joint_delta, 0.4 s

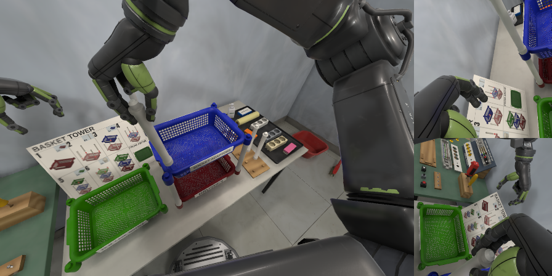R joints 116 19 -69 103 110 -75 19, 322 75 537, 0 0 -100, 25 97 0, 12, tips 15 28 124, 25 56 126, 6 55 125, -10 43 56, -22 42 51. L joints 87 73 -53 95 100 -88 -10, 458 374 457, -1 0 -100, -82 57 1, 65, tips 15 -7 124, 24 -87 125, 6 -87 125, -10 -40 66, -22 -39 59. Torso joints 465. Base. Head -10 47. Camera 101 -11 693, 67 -12 -73, -17 -98 0

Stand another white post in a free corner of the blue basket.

R469530489556495558528488t502516495i497490496m500494497r500499500l501499501 L500500500499500499499500t500500500i500499499m500499500r500500500l500500500 B500500500
